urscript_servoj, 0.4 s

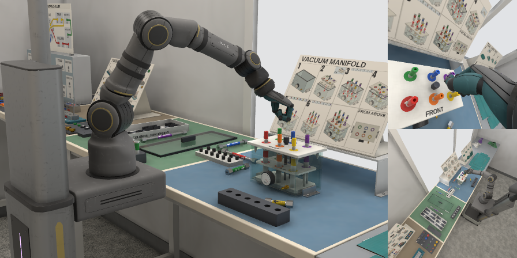R joints 57 22 42 100 -49 37 58, 521 -210 196, 1 2 -100, 71 -71 0, 0, tips 30 57 86, 17 35 54, 5 33 56. Torso joints 584. Base. Camera -653 -1241 553, 61 76 -23, 78 -63 0
servoj([0.9898, 0.3832, 0.7341, 1.7384, -0.8600, 0.6526, 1.0042])
rq_move(255)
set_thumb([0.030, 0.057, 0.086])
set_index([0.017, 0.035, 0.054])
set_middle([0.005, 0.033, 0.056])
set_torso([0.584])
set_base([0.000, 0.000, 0.0000])

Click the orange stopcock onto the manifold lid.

servoj([0.9575, 0.3721, 0.7075, 1.7934, -0.9082, 0.6235, 1.0763])
set_thumb([0.029, 0.055, 0.086])
set_middle([0.005, 0.033, 0.054])
